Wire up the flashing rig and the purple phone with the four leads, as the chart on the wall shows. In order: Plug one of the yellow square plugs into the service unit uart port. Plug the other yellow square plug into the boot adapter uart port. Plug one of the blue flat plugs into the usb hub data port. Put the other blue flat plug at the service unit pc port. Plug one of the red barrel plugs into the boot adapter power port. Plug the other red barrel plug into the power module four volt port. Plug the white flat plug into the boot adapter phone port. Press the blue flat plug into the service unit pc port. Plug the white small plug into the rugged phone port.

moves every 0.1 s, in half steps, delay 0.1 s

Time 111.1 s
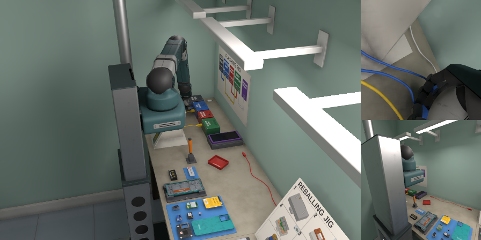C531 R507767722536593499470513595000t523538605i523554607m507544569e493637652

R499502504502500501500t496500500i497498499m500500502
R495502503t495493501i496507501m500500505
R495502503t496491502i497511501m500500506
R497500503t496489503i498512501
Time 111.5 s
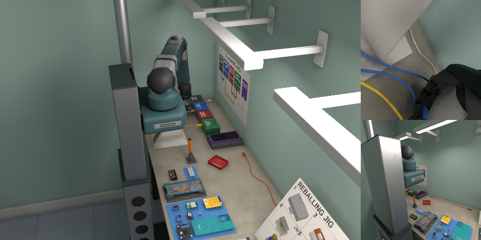C531 R507767722536593500470511595001t521535605i520559607m507544573e493637652

R496500501t496490503i498510501
R496500501t495491502i497507501
R494500499498498500500i498501500
R496492499t497495501i500497500
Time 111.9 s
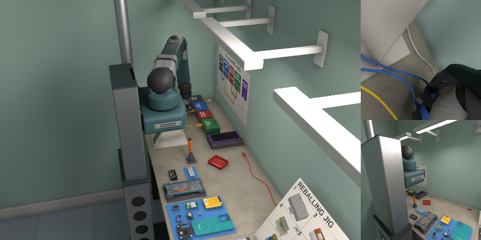C531 R507766722535593499470512594015t516526607i517568608m507544575e492636652

R500480500500500500500
R502472501t500501500
R504470501t502504499
R504478499
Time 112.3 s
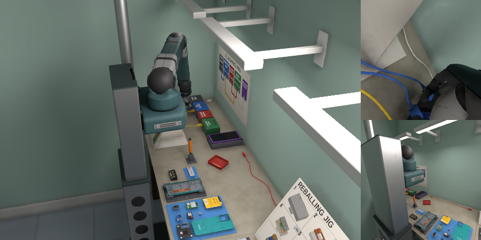C531 R507761722536593500470512595014t516526607i518565608m507544575e492632652

R502490500
R502498500500502500500
hold
R502500500500500500500
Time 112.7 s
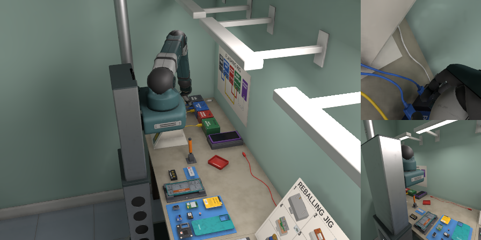C531 R507760722535594499470512595012t517528606i518565608m507544575e492631651

R507498484504500499500t500494500i499506500
R516492455507500496500
R528486428513502493500
R538482407516502490500
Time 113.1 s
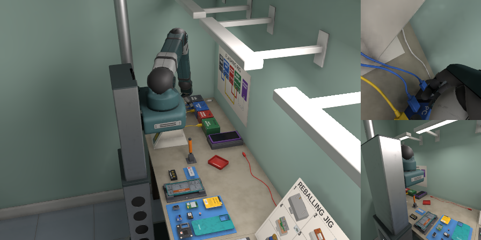C531 R511758714538592505471507595020t517523606i517571608m507544575e495626650

R543482395518502488500
R546482391517504486500
R548480388515508486500
R548480388516510488500
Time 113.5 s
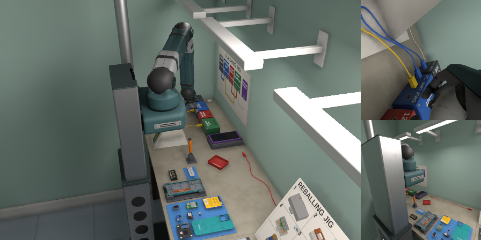C531 R519754691547587515475497597020t517522606i517571608m507544575e502619646

R550482390514514489500
R552484389512518491500
R552484389511522493500
R552482389511526495500
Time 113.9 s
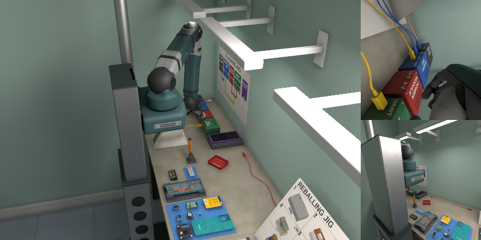C531 R531749664555582516489488599020t517522606i517571608m507544575e513620642

R552482391512530497500
R554484391510532500500
R554484389508536500500
R554484389511538502500
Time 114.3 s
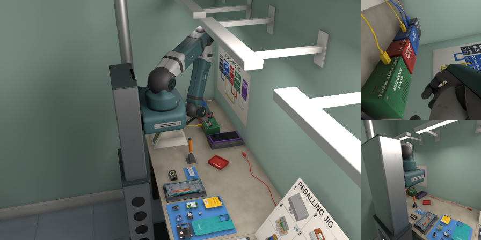C531 R540745644558581510510481598020t517522606i517571608m507544575e528622633

R552484389510540500500
R552486389510542500500
R552484389510544500500
R552484389510544500500
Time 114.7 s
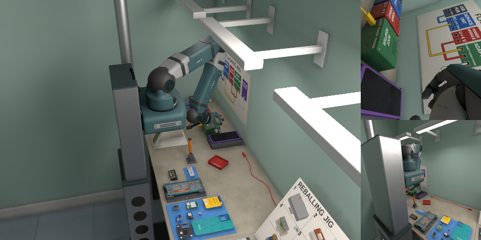C531 R550741620558581498539473588020t517522606i517571608m507544575e544626618

R552486389510546498500
R552486389510546498500
R552488387508546498500
R552492387505544497500
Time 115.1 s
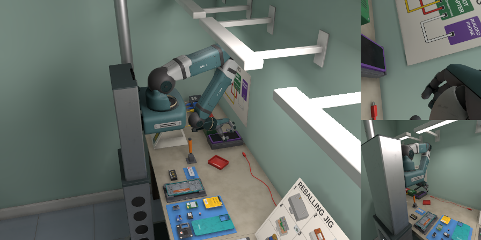C531 R562738593556581483568467565020t517522606i517571608m507544575e556626596

R550498388503540495500
R549504386499538496500
R547510386496536499500
R545516387494532499500
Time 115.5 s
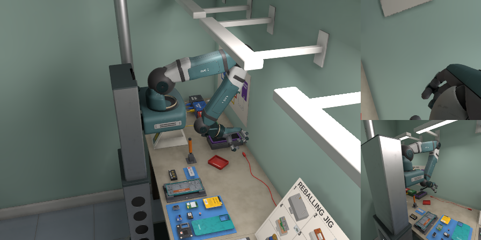C531 R570739572552580470581465547020t517522606i517571608m507544575e560625573

R546524389490528500500
R544532389486524503500
R542538389485520508500
R540544392482516510500
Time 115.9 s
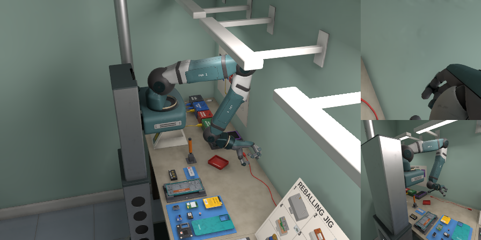C531 R579745548543578454589471534020t517522606i517571608m507544575e559626554

R541546394482514510500
R539546394482512510500
R537544397482510512500
R536542401484508512500
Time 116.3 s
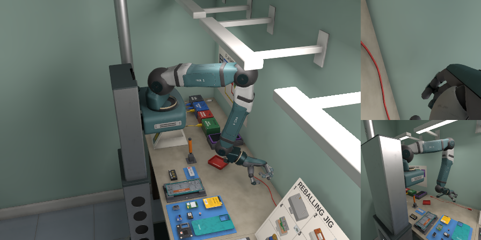C531 R588756522531573439594484529020t517522606i517571608m507544575e556631540

R533538412486506511500
R529534423490504511500
R522528437492504508500
R519522448494502508500
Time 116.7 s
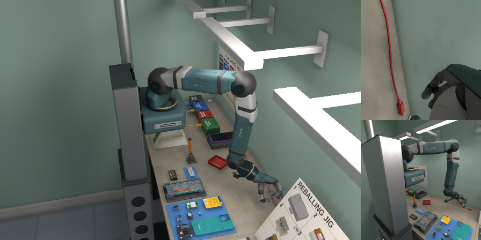C531 R594763507524570433596493527020t517522606i517571608m507544575e554636532

R513514466495502505500
R505506485
hold
hold
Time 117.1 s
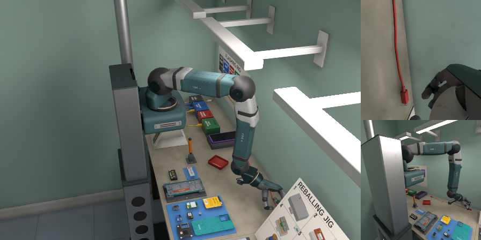C531 R595764503522570432596495526020t517522606i517571608m507544575e553638530

hold
R510514500497496505500t499493501i499507500
R516528498496494509500
R510534500498496509500
R504532501
